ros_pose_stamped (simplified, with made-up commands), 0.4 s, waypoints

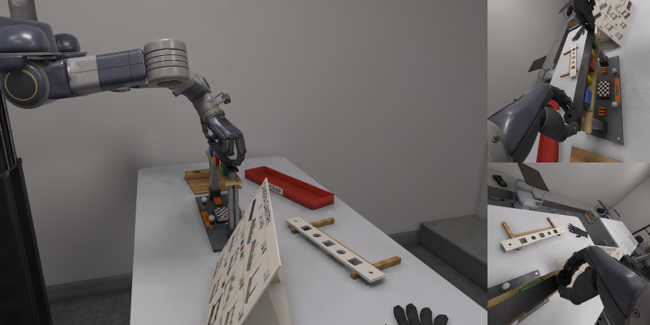R 549 -88 1022, 0 -1 -100, 62 -79 0, 29, tips 16 22 124, 24 69 126, 6 65 125, -10 40 65, -21 39 59. L 547 264 1023, 0 1 -100, -61 79 1, 28, tips 15 -24 124, 24 -66 125, 6 -68 125, -10 -40 63, -21 -39 56. Base. Camera 334 -1144 1340, 22 93 -29, 97 -24 -2
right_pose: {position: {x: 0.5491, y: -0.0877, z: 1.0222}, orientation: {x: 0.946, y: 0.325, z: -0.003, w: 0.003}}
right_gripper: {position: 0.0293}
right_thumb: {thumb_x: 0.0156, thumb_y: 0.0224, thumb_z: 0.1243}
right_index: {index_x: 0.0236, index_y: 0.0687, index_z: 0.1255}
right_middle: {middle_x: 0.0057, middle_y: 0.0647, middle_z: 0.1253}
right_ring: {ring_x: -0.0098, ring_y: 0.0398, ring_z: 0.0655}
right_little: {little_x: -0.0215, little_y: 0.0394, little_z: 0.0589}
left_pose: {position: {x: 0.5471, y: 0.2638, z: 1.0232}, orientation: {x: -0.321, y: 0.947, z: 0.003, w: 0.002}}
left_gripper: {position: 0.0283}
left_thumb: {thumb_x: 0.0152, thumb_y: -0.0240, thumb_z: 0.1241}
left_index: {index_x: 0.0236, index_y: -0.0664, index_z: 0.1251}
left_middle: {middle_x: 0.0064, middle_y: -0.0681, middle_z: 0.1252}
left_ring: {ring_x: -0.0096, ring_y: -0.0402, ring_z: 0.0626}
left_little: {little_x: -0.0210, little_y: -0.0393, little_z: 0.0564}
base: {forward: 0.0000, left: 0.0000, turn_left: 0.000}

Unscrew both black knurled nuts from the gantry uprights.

right_pose: {position: {x: 0.5487, y: -0.0872, z: 1.0224}, orientation: {x: 0.803, y: 0.595, z: 0.000, w: -0.001}}
right_gripper: {position: 0.0130}
right_thumb: {thumb_x: 0.0153, thumb_y: 0.0353, thumb_z: 0.1221}
right_index: {index_x: 0.0226, index_y: 0.0628, index_z: 0.1244}
right_middle: {middle_x: 0.0057, middle_y: 0.0607, middle_z: 0.1233}
right_ring: {ring_x: -0.0098, ring_y: 0.0398, ring_z: 0.0609}
right_little: {little_x: -0.0205, little_y: 0.0394, little_z: 0.0559}
left_pose: {position: {x: 0.5467, y: 0.2628, z: 1.0235}, orientation: {x: -0.592, y: 0.806, z: 0.005, w: 0.001}}
left_gripper: {position: 0.0134}
left_thumb: {thumb_x: 0.0165, thumb_y: -0.0393, thumb_z: 0.1199}
left_index: {index_x: 0.0225, index_y: -0.0584, index_z: 0.1232}
left_middle: {middle_x: 0.0059, middle_y: -0.0580, middle_z: 0.1222}
left_ring: {ring_x: -0.0095, ring_y: -0.0402, ring_z: 0.0587}
left_little: {little_x: -0.0207, little_y: -0.0396, little_z: 0.0536}
base: {forward: -0.0007, left: -0.0005, turn_left: 0.001}
